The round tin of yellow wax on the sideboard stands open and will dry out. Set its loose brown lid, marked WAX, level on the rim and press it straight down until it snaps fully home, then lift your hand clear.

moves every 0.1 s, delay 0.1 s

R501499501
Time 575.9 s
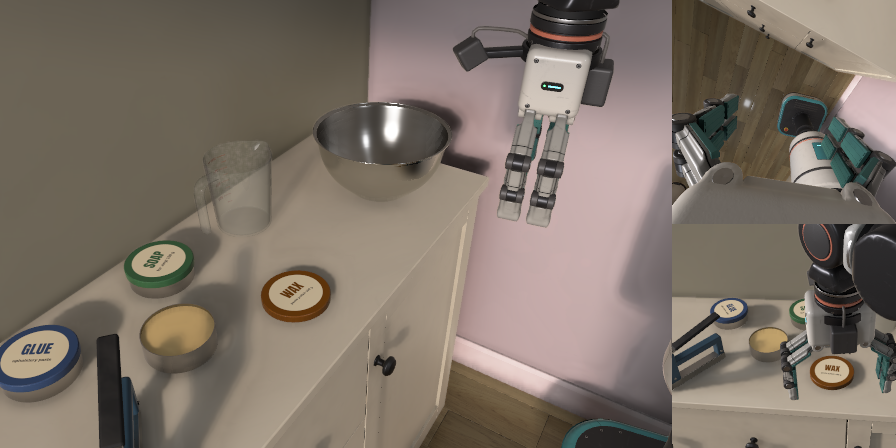C535 R552581384500600500538500593120e656467411

R497499505
R489499513
R478501521
R469503528
R464505531
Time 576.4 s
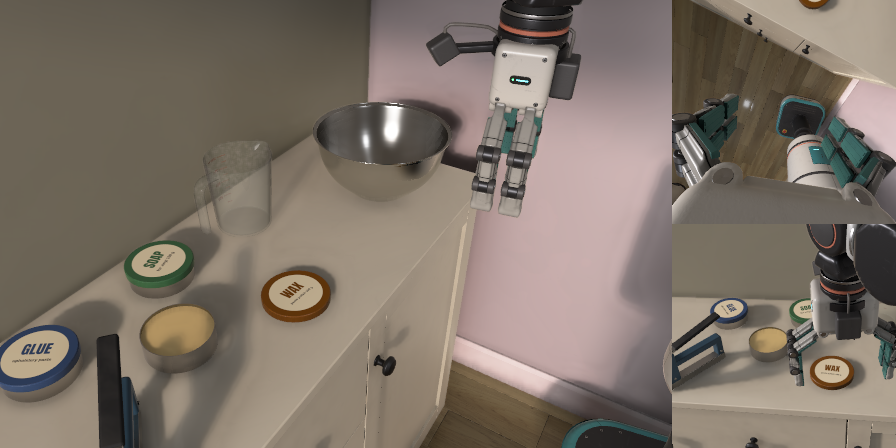C535 R542583392501600500537500593120e647469410

R462507531
R461510529
R460512527
R460514525
R460516523
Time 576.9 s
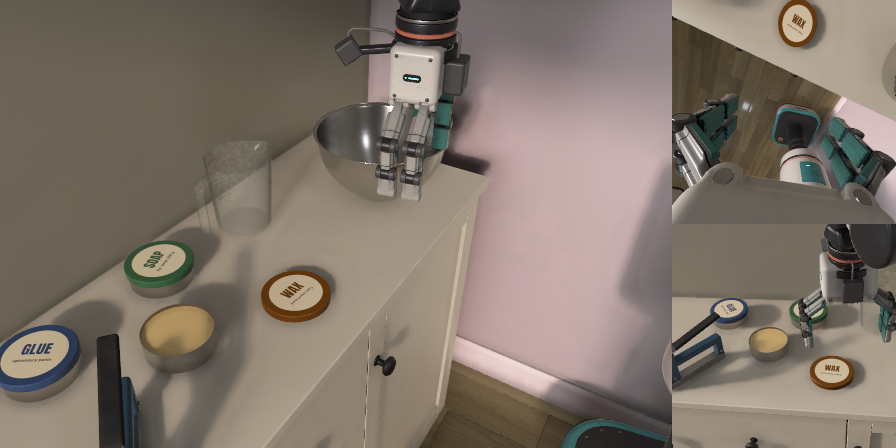C535 R519589407501600500537500593120e626476412

R460518521
R461521519
R462525517
R464528515
R467532513
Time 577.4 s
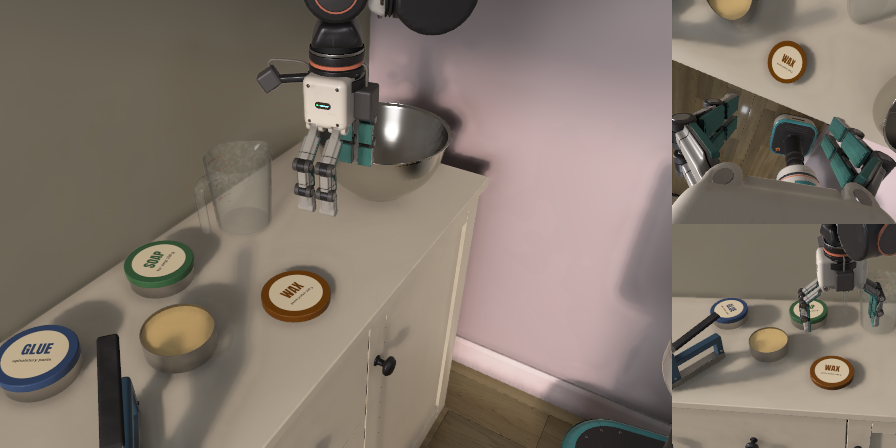C535 R496603416501600500537500593120e604489415

R470536510
R477538508
R485537505
R492531503
R497522502
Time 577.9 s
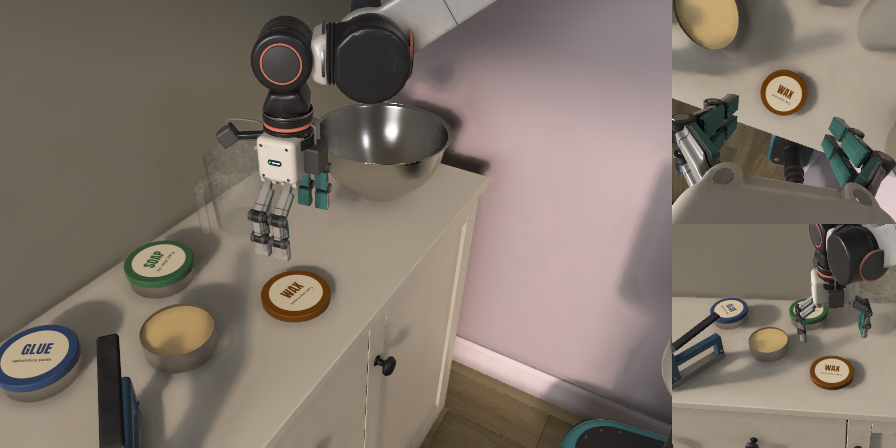C535 R484624420501600500537500593120e589505417

R500512501
hold
hold
hold
hold
hold
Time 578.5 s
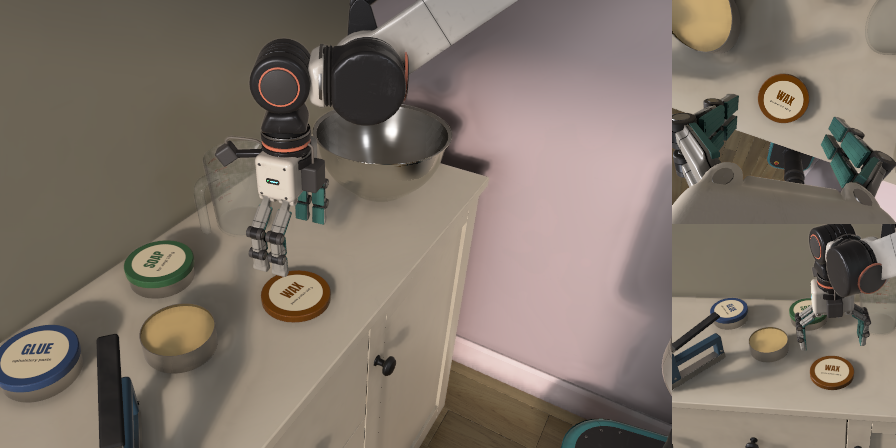C535 R484627420500600500537500593120e587506417

R502497501
hold
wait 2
R502509500500500502500
R503521500501500503500
R502528500502500503500
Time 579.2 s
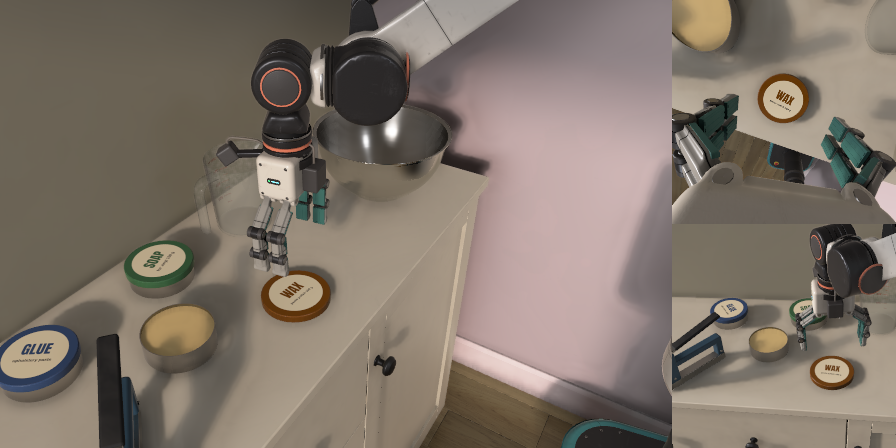C535 R485630420499600500537500593120e587507417

R501530500501500503500
R502528500501500504500
R502524500501500503500
R501518500501500502500
R501514501
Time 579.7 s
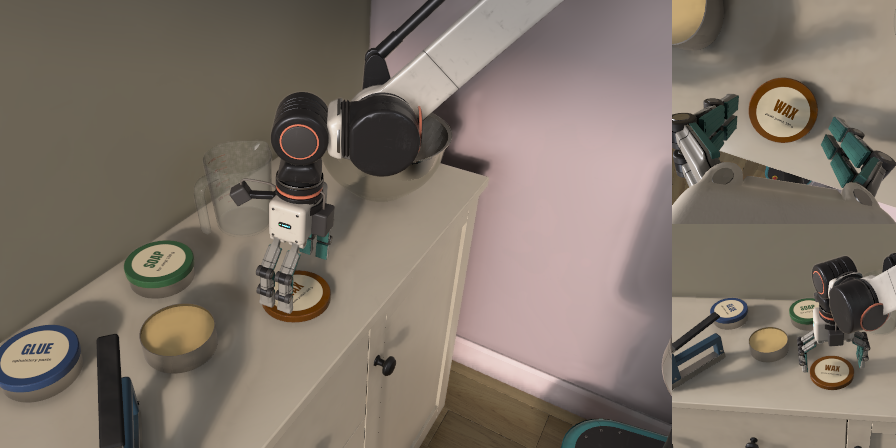C535 R485647420493600503537500593120e582514416

R501510501
R501506500
R501502500
hold
R501498500500500500460
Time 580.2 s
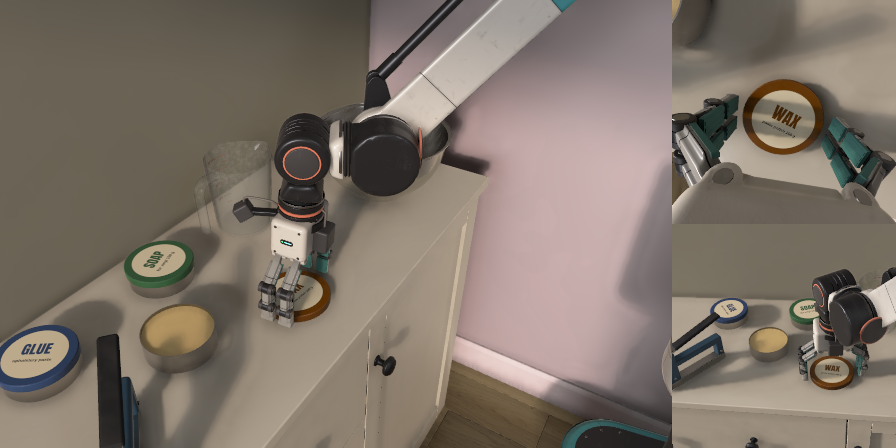C535 R485651420492600503537500593120e581516416

R501498500500500500460
R501498501500500500460
R501499501500500500460
R501499500500500500490
R501499500500500500490
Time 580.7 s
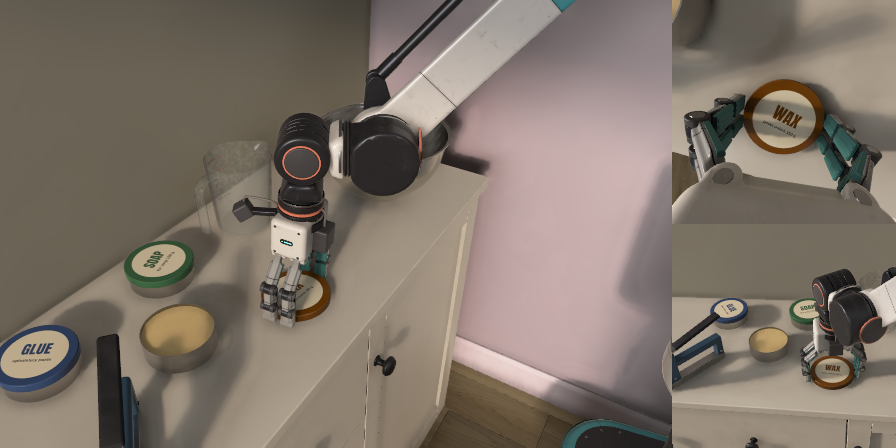C535 R485650419492600503537500593108e581516416

R501499500500500500490
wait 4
R501493501
R501485500
R498476498
R493471495
R482472489
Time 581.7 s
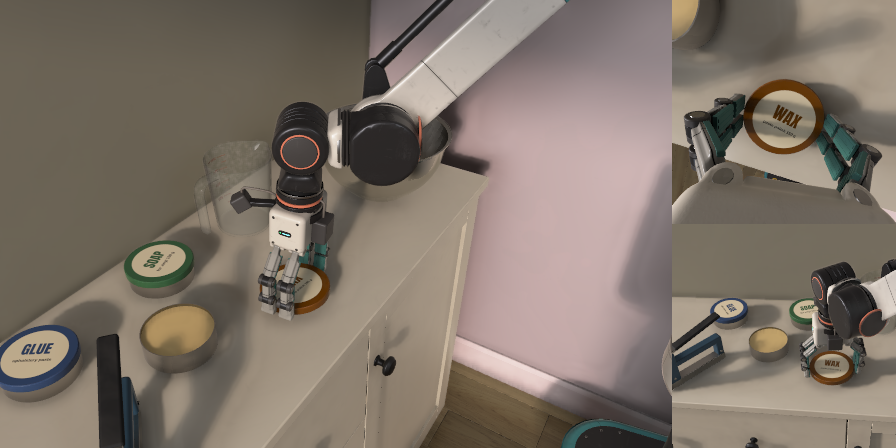C535 R484643419493600503537500593108e583512415

R472476483
R468485480
R470493482
R476497485
R483498489
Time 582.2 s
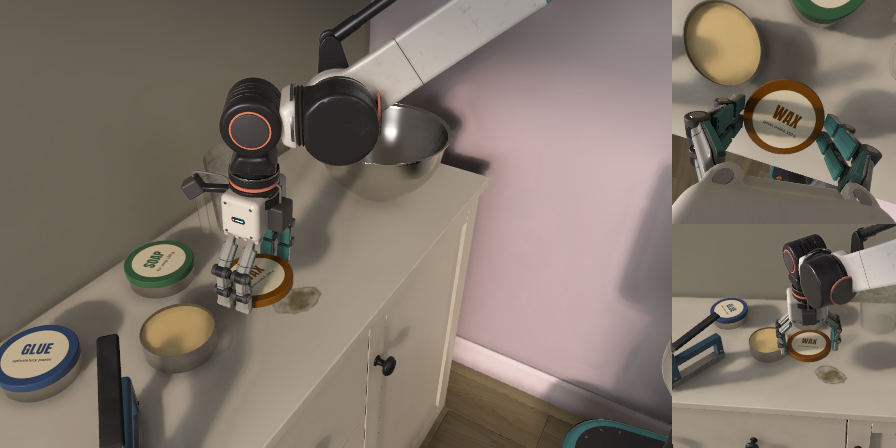C535 R468635409493600503537499593108e579519411

R492498495
hold
hold
R494499496
R486499491
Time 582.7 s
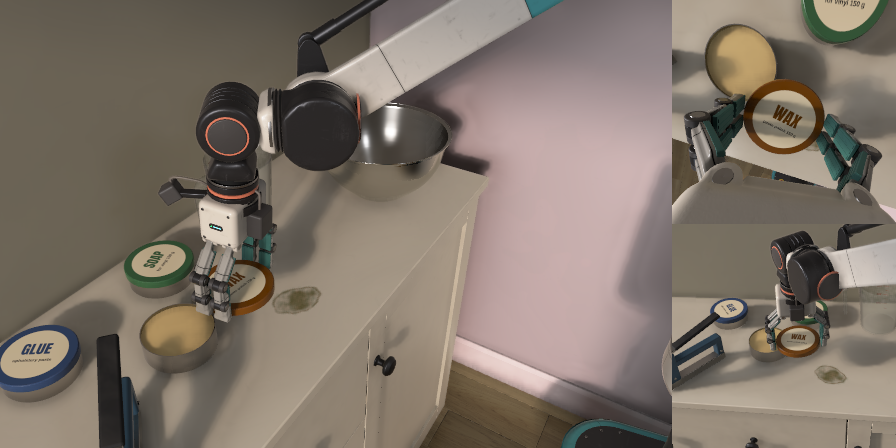C535 R465635407493600503537500593108e577522410

R481500488
R480500488
R481501488
R483501489
R485501490
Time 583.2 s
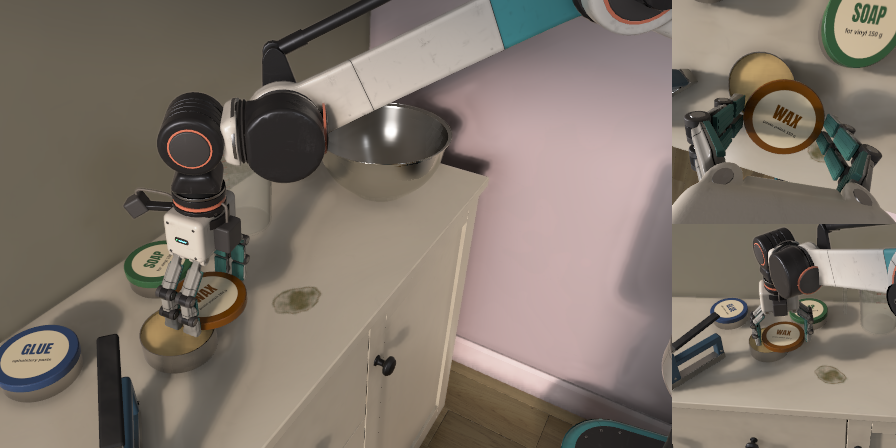C535 R454636400493600503537500593108e572535406

R486502491
R487504492
R490505494
R494507496
R498508498
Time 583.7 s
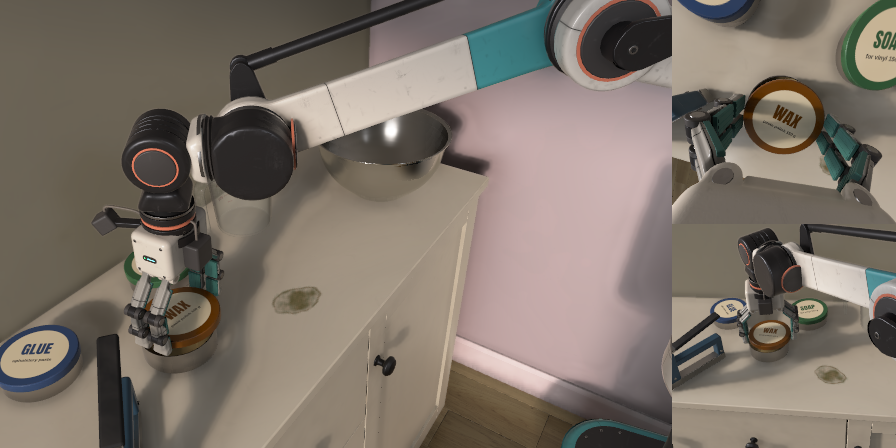C535 R447639395493600503537500593108e568547404

R500508500
R501506501
R501505501
R501503501
R501501501
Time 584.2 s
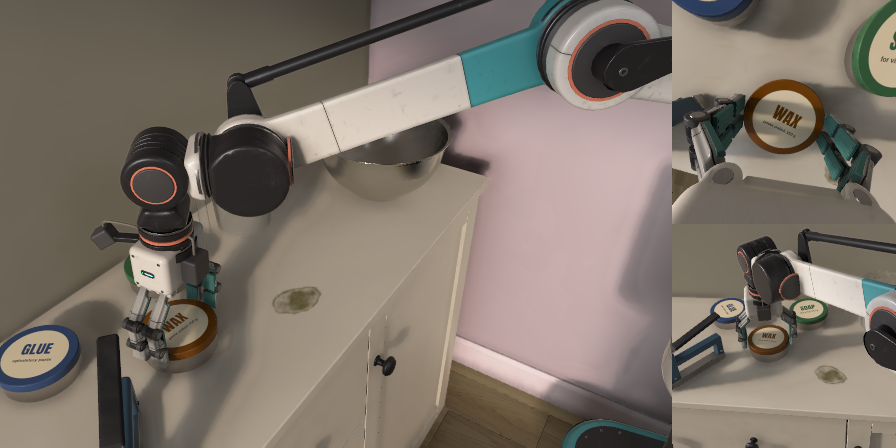C535 R446644394493600503537500593108e568550404

hold
hold
R501498500
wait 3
R502498501500500500512
hold
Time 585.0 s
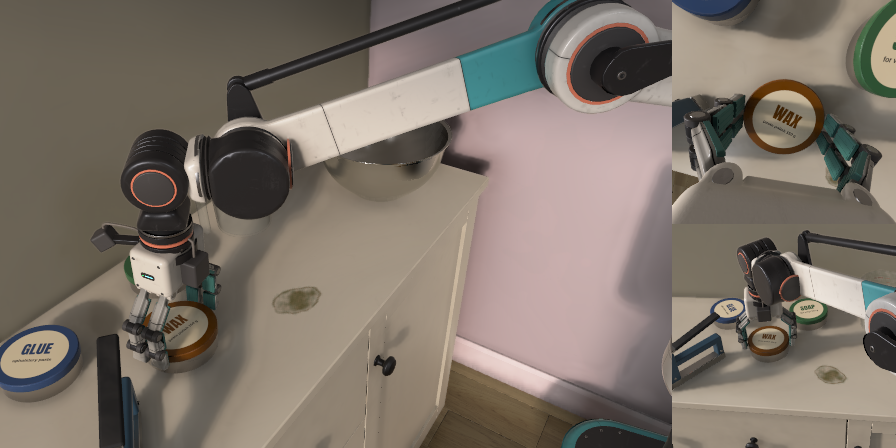C535 R446644395493600503537500593109e568550404

hold
hold
R502496500
R504490499499500498500
R507484499498500496500
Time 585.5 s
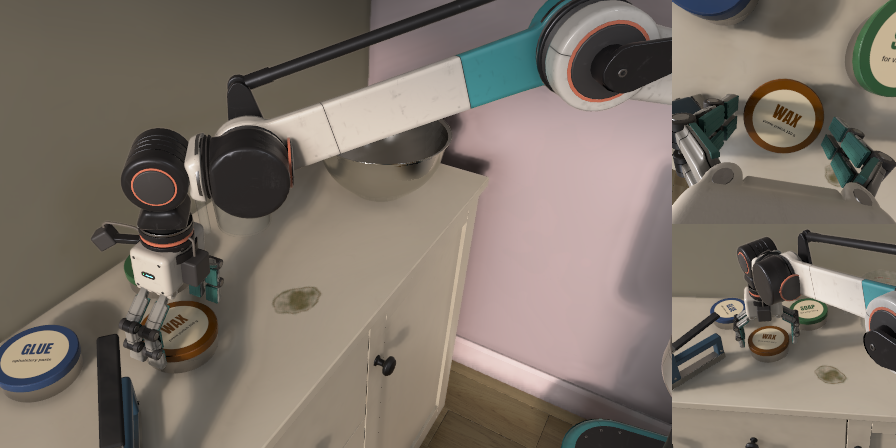C535 R447642394495600502537500593120e568550404

R507482499497500495500
R506485499498500496500
R504492500499500498500
hold
hold
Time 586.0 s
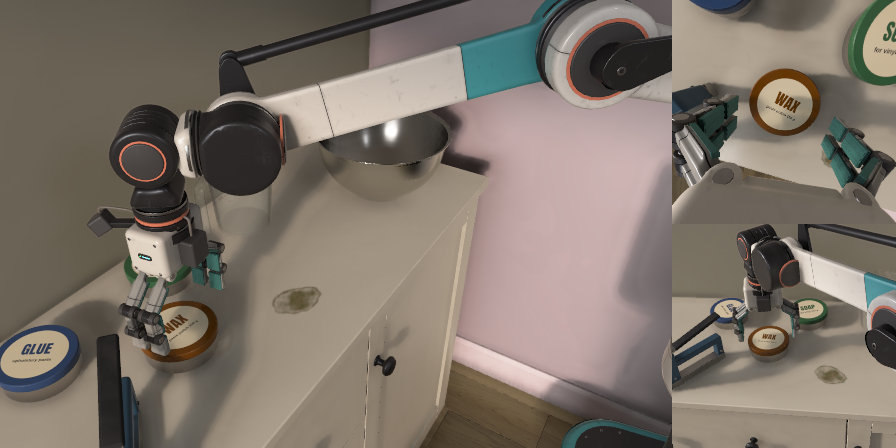C535 R449637394500600500538500593120e568550405

R501498500500500500460
R501498500500500500460
R502498500500500500460
R502498501500500500460
R502498501500500500460
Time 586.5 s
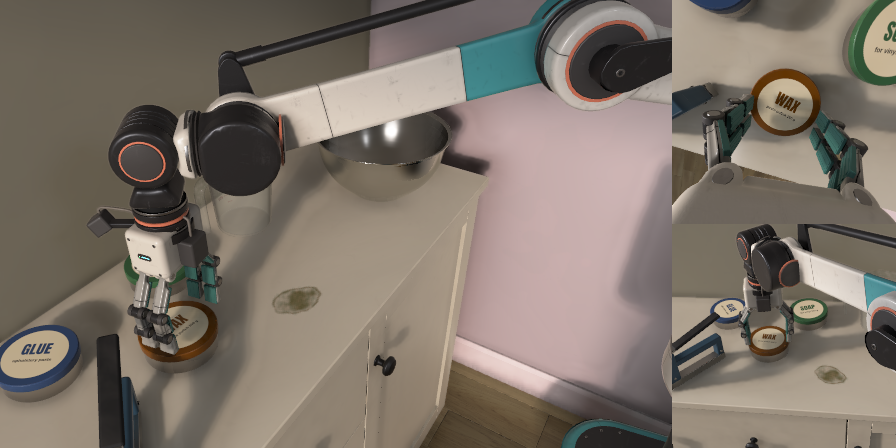C535 R449637394500600500538500593073e568550405

R501498501500500500460
R501498500500500500460
R502498500500500500462
hold
hold
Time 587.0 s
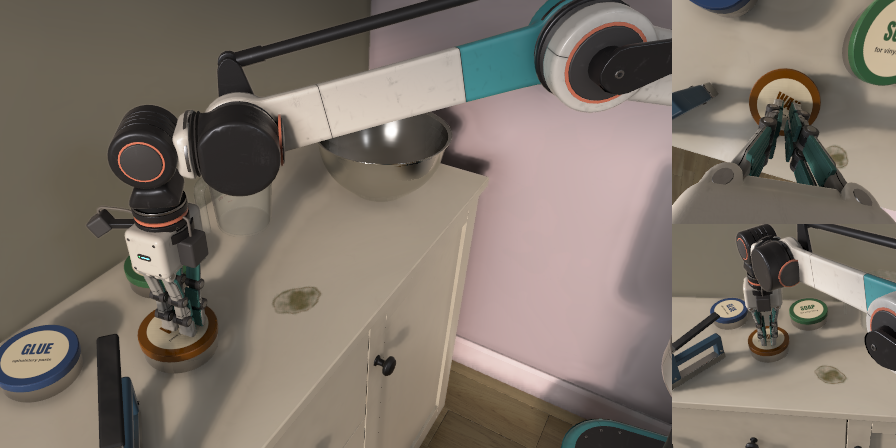C535 R449637394500600500538500593000e568550405

hold
hold
R501499501
R501503501
R501507500
R502507500
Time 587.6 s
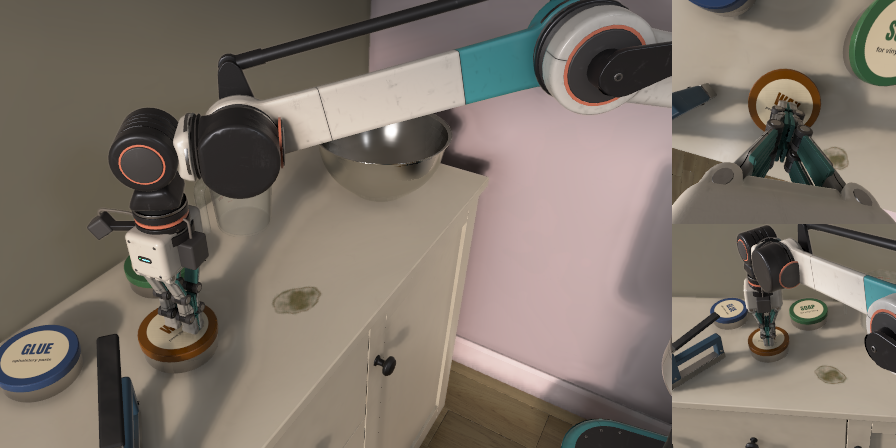C535 R448639394500600500538500593000e567552405

R502506500
R502507500
R501510500
R501512500
R501513500
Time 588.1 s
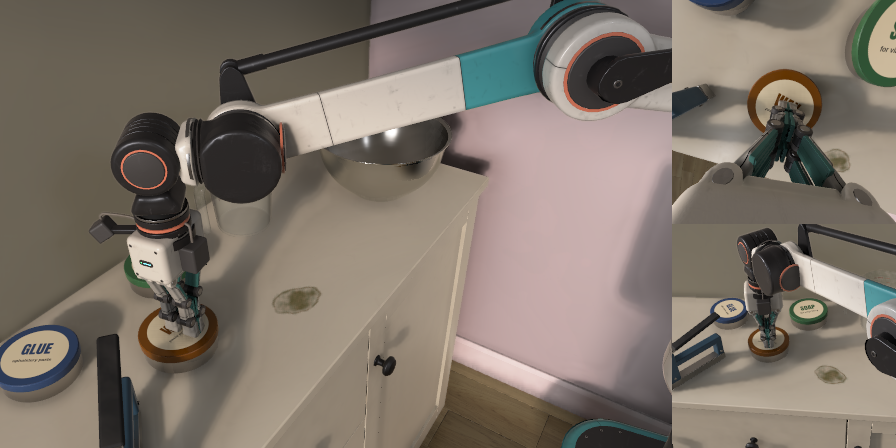C535 R448640394500600500538500593000e567554405

R501515500
R501516500
R501517500
R501518500
hold
